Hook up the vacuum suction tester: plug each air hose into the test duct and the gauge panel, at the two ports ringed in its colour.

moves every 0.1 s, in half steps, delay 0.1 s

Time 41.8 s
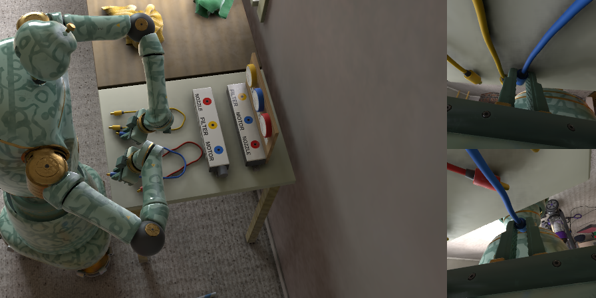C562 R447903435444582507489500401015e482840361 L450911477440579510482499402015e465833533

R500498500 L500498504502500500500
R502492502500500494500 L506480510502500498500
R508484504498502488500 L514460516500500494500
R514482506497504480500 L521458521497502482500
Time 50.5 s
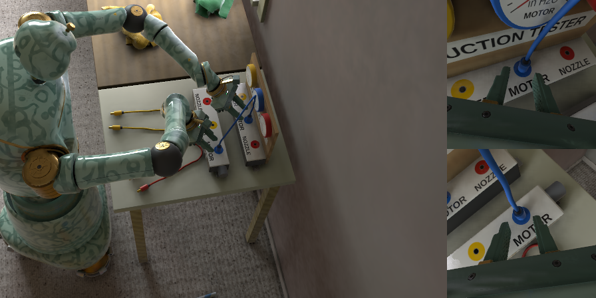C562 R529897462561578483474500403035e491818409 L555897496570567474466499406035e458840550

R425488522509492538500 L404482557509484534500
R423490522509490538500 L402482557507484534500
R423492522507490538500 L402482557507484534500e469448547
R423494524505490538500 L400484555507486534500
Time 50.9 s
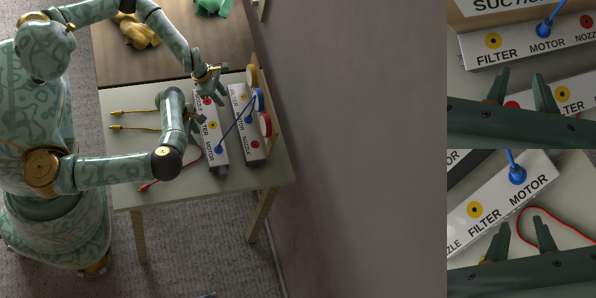C562 R512894468537593493481500402035e491817405 L534893508553584486478498403035e452831562

R423494524505492538500 L398484555505486534500
R421496522505492538500 L394486553505486534500
R419500522505492538500 L393488549505486534500
R419502522505492538500 L393488543503486534500
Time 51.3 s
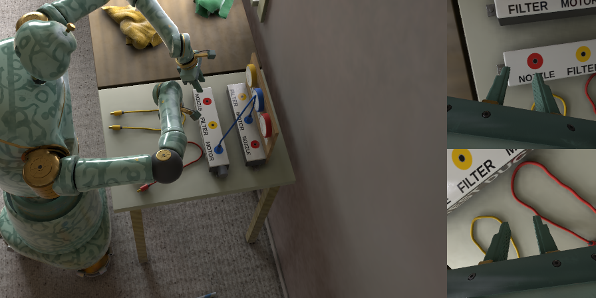C562 R498893472515599497487499401035e492819404 L516890518537593493486498401035e444823571

R417504522503492538500 L391490541503486534500
R419506522503490538500e500542514 L387492537503488534500
R419508522503490538500 L387496533501488536500
R421512518501492538500 L389498525501488538500
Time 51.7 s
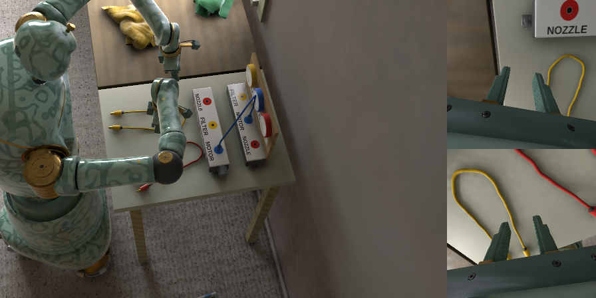C562 R479894477485599500494499400035e492826407 L491887528513599499496499400035e435817579

R424514516501492538500 L391502517499486538500
R426516514501492538500 L398508509499488538500
R430518512501492538500 L404512501499488538500
R436520508499492538500 L418516492499488538500
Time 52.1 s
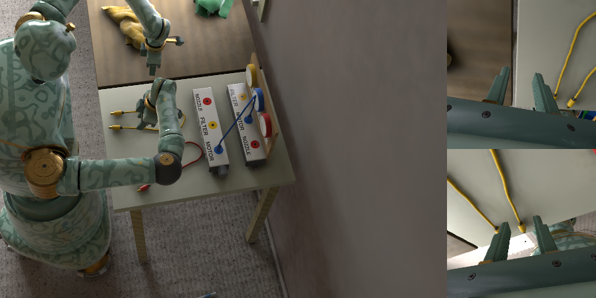C562 R463897481459591500500500400035e491835410 L470888532488599499505499400035e428815583

R446520502499492536500 L432520486497488536500
R460518499499492530500 L451522481497490530500
R472516497499494522500 L469518481497492522500
R486508498500498512500 L484510490498494514500
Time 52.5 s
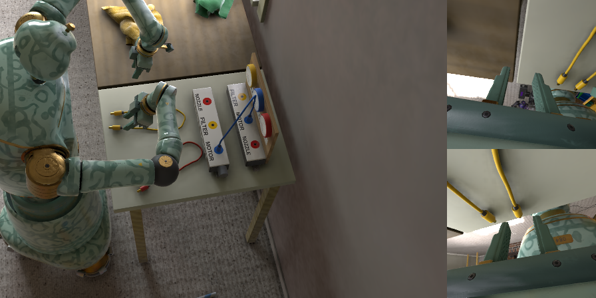C562 R452901482437578496507500400035e489845414 L456892529464593495513500401035e429816582

L494504496
hold
hold
hold
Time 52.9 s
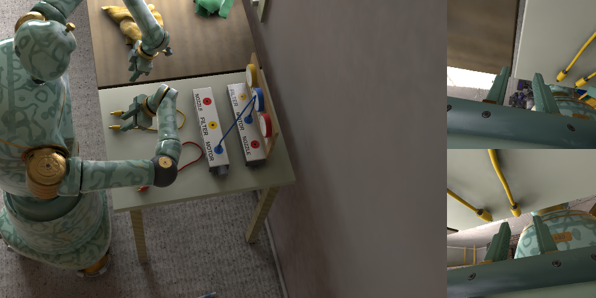C562 R450902482433574495507500400035e488847414 L454893528459591494515500401035e431817581

hold
R500500500
hold
R500500500
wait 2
R484510506
R472522511500502500500
R466538509
R472548505500502500500
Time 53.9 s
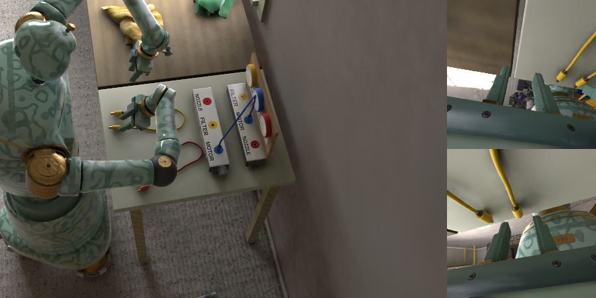C562 R448904483433574495507500400035e487849415 L454893528459591494515500401035e431817581

R482542501
R492528500
R498512500
hold
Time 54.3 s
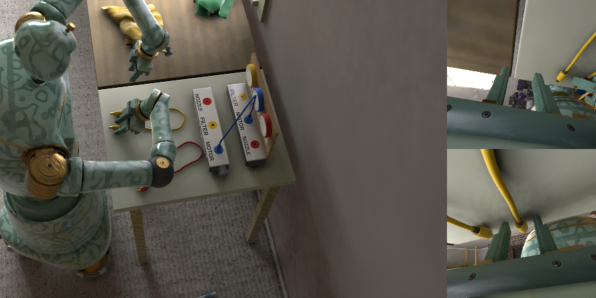C562 R444912484433574496506500400035e485854416 L454893528459591494515500401035e431817581

hold
R498506500500500500465
hold
hold
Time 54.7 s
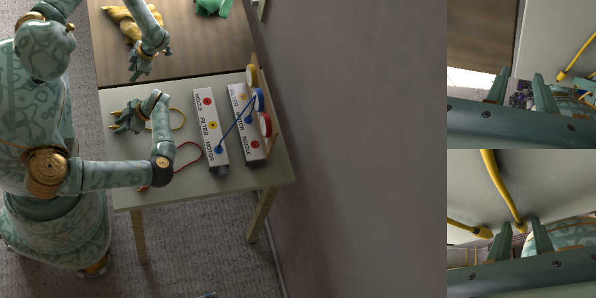C562 R444912484433574495506499400017e485854417 L454893528459591494515500401035e431817581

hold
R498504498 L500498498
R498490492 L499502482500502502500
R501474482500502496500 L497504464500506508500
R503464460502502494500 L496508444500508512500
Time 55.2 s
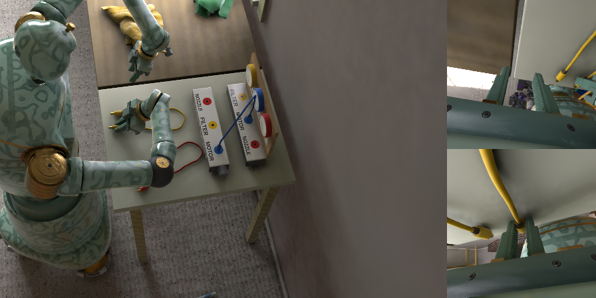C562 R444912483433574495506499400014e486854416 L454893527458591494515500401035e432817581

R506468438500502492500 L494510432498510514500
R506478426500502492500 L494514428498512516500
R506484422500502492500 L494518428499512520500
R506492418500502494500 L492522430499514522500
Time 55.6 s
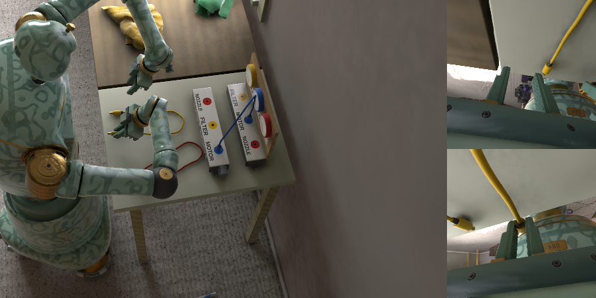C562 R445906473437578498504500400014e489849404 L453896514449586496507500400035e444819571

R506496420498502496500 L492524434499514522500
R506498434498500496500 L493522448499512518500
R503500452498500496500 L495520464500508514500
R501500474 L497512482500506508500
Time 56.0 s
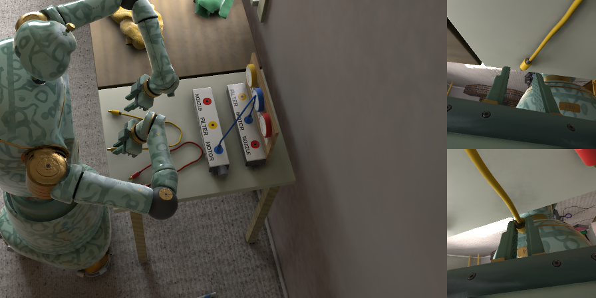C562 R446905457440580499503500400014e489846388 L451900500436577502498501400035e456824556

hold
hold
hold
hold
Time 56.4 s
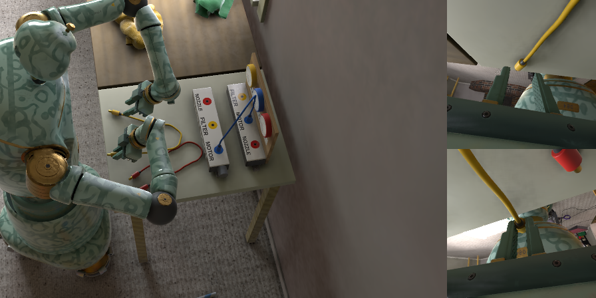C562 R446905454441581498503500400014e489845385 L451902498433574504495500400035e458826553

hold
hold
L500500502
hold
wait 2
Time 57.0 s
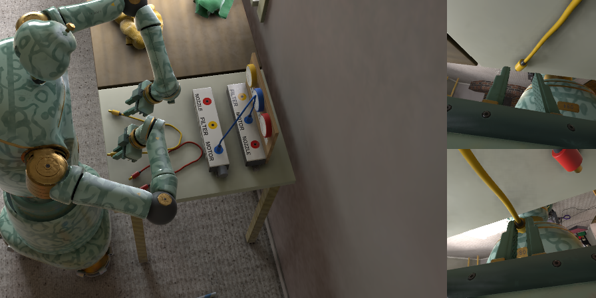C562 R446905454441581498503500400014e489846385 L451902498434575504495500400035e458826553

L486504500
L472510499
L462516499500502500500
L462522501
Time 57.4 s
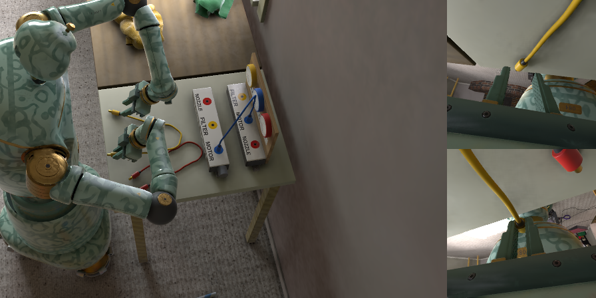C562 R446905454441581498503500400013e489846385 L448903498434575504495500400035e457827554

L466530501498502500500
L472536501
L484532502
L492524500
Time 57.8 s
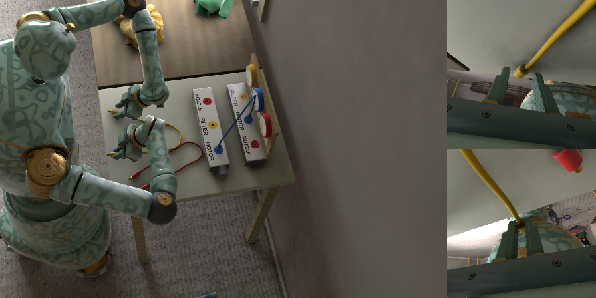C562 R446905454441581498503500400013e489846385 L441910499433575504493500400035e456832555

L498512500
hold
L498508500502500500500
hold
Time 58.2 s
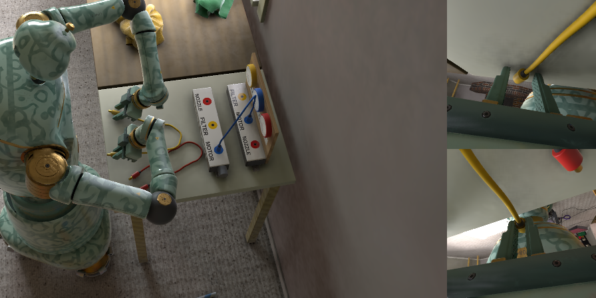C562 R446905454441581498503500400013e489845385 L441911499433574504493499400035e456834555

hold
L498508500502500498465
hold
hold
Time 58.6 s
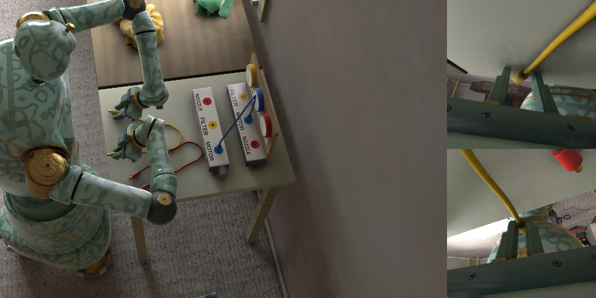C562 R446905454441581498503500400013e489846385 L441911498433574503494499400018e456834555

hold
R500498502 L498506508
R506490500500500494500 L502492508502502492500
R510482502500502484500 L510478508502502484500
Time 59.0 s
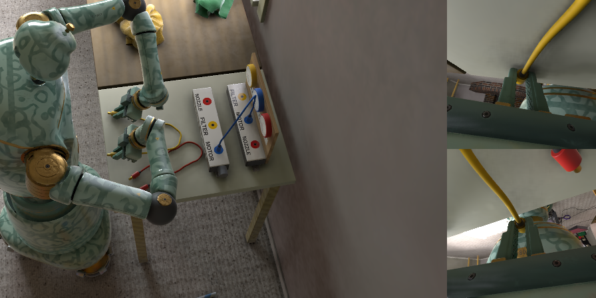C562 R446905453441581498503500400013e489846385 L441911498433575504494499400015e456834555

R518478505501502474500 L520466505499502474500
R524478503501502468500 L530466503497502468500
R530480505501502464500 L540470505497502464500
R536482507501502464500 L548472507497502462500
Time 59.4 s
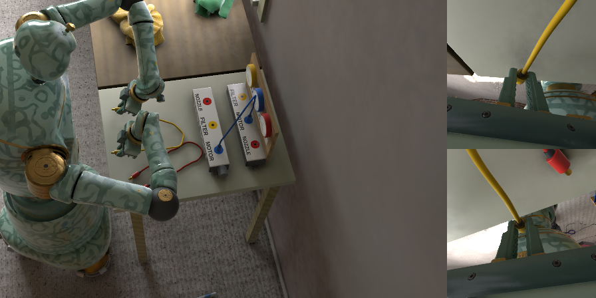C562 R451900454457590499501500400013e490839386 L446905499449586504492500400015e454827559

R542484509501500464500 L556474510497504462500
R546482509501500464500 L562476510497504460500
R552482509499502462500e503462520 L570478512495504460500
R556482514499502462500 L574478514495504462500
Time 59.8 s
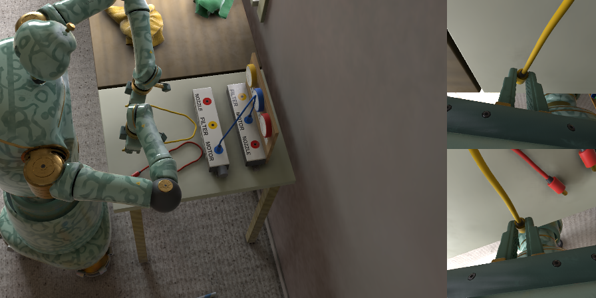C562 R460897456482598500501500400013e491830388 L458900501475597503490500401015e451820563

R558484516501502464500 L580480514495504462500
R562484516501502462500 L586480514497502460500
R564484516499504464500 L588482516497502460500
R565484520499506464500 L592482517495504460500
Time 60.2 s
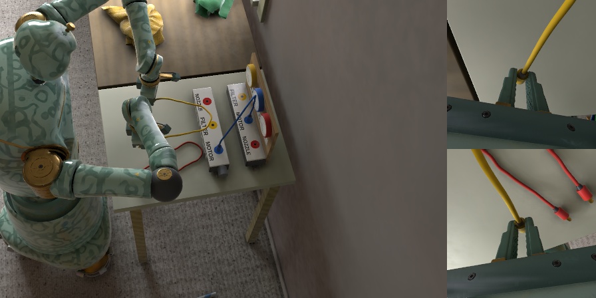C562 R471894459506600500499500400013e492823393 L473897504499600500488500401015e447818567

R567486522499508464500 L596484519495504460500
R569486522499508462500 L598484519495504460500
R569486522499508464500 L600484519495504460500
R567488524497508464500 L600486519493504462500
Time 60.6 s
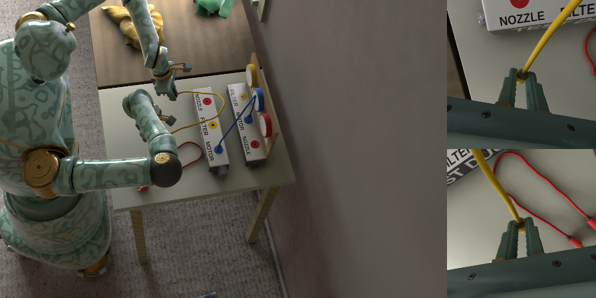C562 R487891463534594498494500400013e491815400 L495893508530595496485500401015e444820571

R567488524497510464500 L600486519493502462500
R567490526497510464500 L600486519493502460500
R565490526497508464500 L598486517493504460500
R565492528495508464500e488498556 L596488517495504460500e500532500
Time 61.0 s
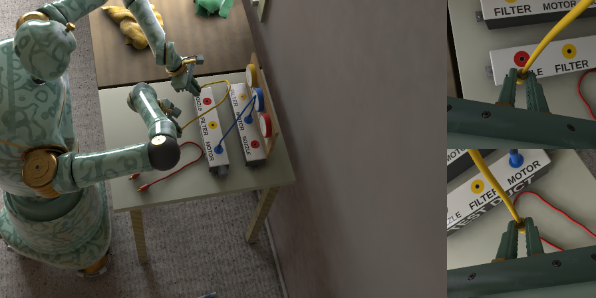C562 R500889468553584493488500401013e490811410 L514890512552585491484500401015e443827573

R565494530495508468500 L594492517495504464500e506530494
R567498534495506472500 L596494515495504470500e514530484
R571504544499502482500 L600498515497502482500e527522469
R575510552500500492500 L604504515e541510451
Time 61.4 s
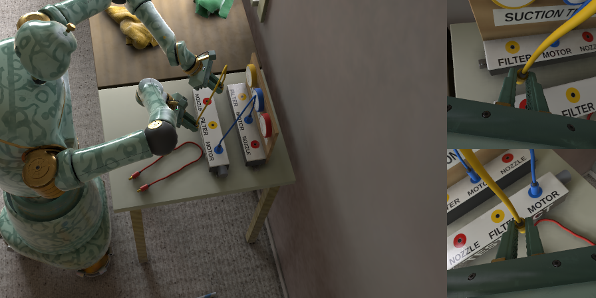C562 R516888475572568486482499402013e487812421 L536889516572568486481500402015e444833571

R563518550 L590510509e544506445
R545518541 L568514504e535508453
R521510525 L534510501500500498500e519508473
R504504510 L510506498
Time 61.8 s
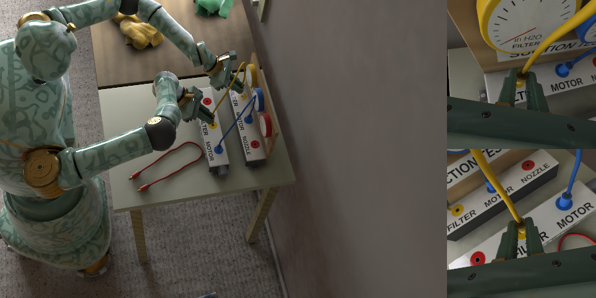C562 R528891485573567486482500402013e486819429 L553891517573567486482500402015e452834561

hold
L498500498
hold
hold
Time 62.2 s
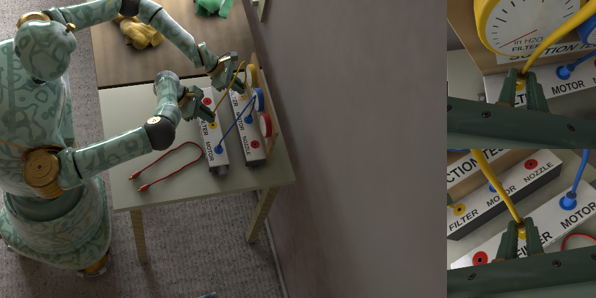C562 R528891485573567487482500402013e485820429 L554891517573567486482500402015e453835560

hold
hold
hold
hold
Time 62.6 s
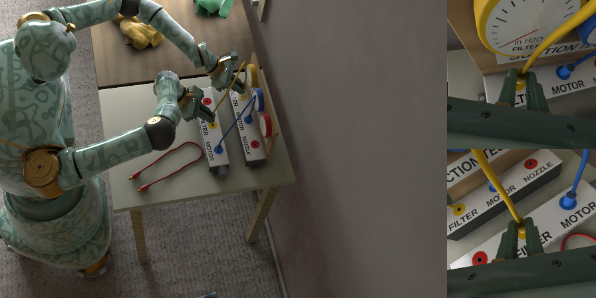C562 R528891485573567487482500402013e486820429 L554891517573567486482500402015e453835560

R500502500 L500500500
R504512502 L502510500
R506522502 L504520500498498502500
R506522502 L504522500
R502516500 L502516500
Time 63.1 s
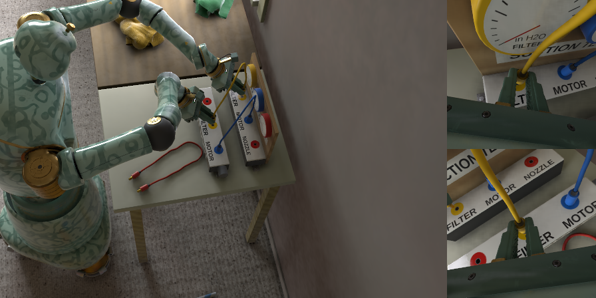C562 R529894485573567486482500402013e485822430 L554893517573567486482499402015e454836559

R498514500 L498514498
R496514500 L498514498
R500512500498500500500 L498512500
hold
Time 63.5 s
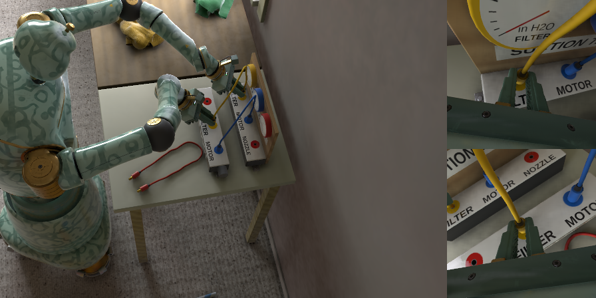C562 R529896485573567487482500402013e485824431 L555896517573567486483499402015e454838558

L500510500
hold
hold
R500516498502500504500 L500520500500502504500
R500524498 L500530500
